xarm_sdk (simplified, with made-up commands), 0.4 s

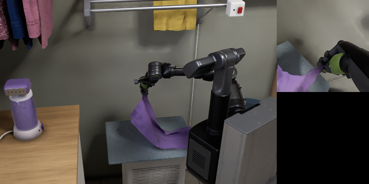R 579 -87 304, 6 -2 -100, 93 -37 7, 0, tips 5 49 109, 24 48 108, 9 57 117, -12 48 55, -26 46 51. Camera -578 814 1149, 70 -52 -50, -60 -80 -1
arm.set_servo_cartesian([578.6, -86.6, 304.2, 176.1, 0.0, 68.1])
arm.set_gripper_position(0)
arm.move_thumb(5.0, 48.9, 109.2)
arm.move_index(24.2, 48.5, 108.3)
arm.move_middle(8.6, 57.3, 116.7)
arm.move_ring(-12.0, 48.1, 54.8)
arm.move_little(-25.7, 45.7, 50.6)

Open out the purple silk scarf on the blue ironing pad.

arm.set_servo_cartesian([587.2, -80.5, 301.5, 175.8, 0.2, 69.1])
arm.move_thumb(22.6, 82.9, 89.0)
arm.move_index(21.2, 38.0, 102.9)
arm.move_middle(2.9, 31.6, 102.4)
arm.move_ring(-12.1, 47.4, 55.0)
arm.move_little(-25.5, 45.7, 50.6)
